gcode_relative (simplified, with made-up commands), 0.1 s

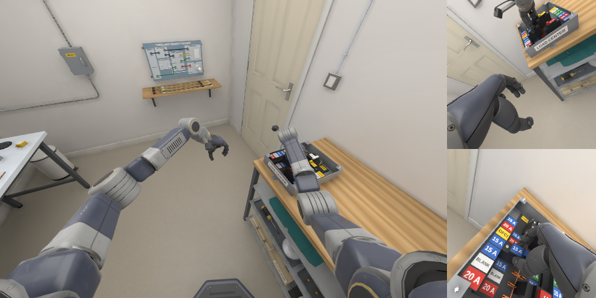R 670 -401 75, 3 0 -100, 39 -92 1, 18, tips 18 32 123, 22 65 125, 9 64 123, -10 43 56, -22 42 51. L 640 -5 138, 0 0 -100, -48 88 0, 53, tips 15 -13 124, 24 -80 125, 7 -81 126, -10 -41 66, -21 -39 59. Base. Head -3 43. Camera 118 -3 672, 73 -4 -68, -5 -100 0

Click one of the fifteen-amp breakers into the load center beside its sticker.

T1 G91 G1 X-0.1 Y0.3 Z3.0 A0.0 B0.0 C0.0 S3.1
T2 G91 G1 X0.0 Y0.0 Z0.0 A0.0 B0.0 C0.0 S53.3
